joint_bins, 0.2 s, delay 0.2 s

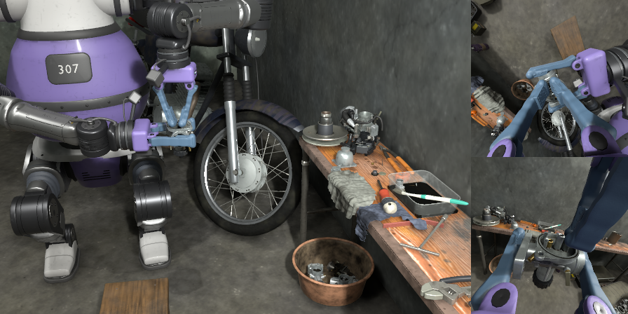R joints 48 -11 -67 50 -40 29 -102, 506 283 206, 10 99 -1, 99 -10 0, 84. L joints 82 45 -80 93 85 -94 -148, 529 259 246, 1 -1 -100, -27 -96 1, 4. Torso joints 7. Camera 1535 204 615, -89 16 -42, 19 98 -3

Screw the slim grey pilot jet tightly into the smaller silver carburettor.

128 128 128 128 128 128 128 190 128 128 128 128 128 128 127 0 128
